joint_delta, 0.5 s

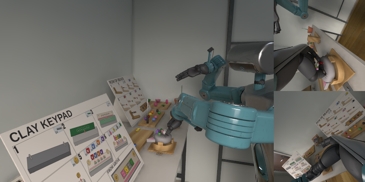R joints 96 52 -16 144 78 -86 149, 478 -127 313, 30 95 -12, 86 -32 -39, 96, tips 15 -12 123, 21 106 124, 4 106 125. L joints 132 49 -103 126 80 -35 -17, 552 68 69, 53 -10 -84, 7 100 -7, 6, tips 18 -31 106, 18 -61 108, 7 -43 69. Torso joints 63. Camera 451 915 408, 27 -95 -18, -96 -27 0

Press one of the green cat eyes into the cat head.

L511500509497525491489501t500500500i499499500m499500506
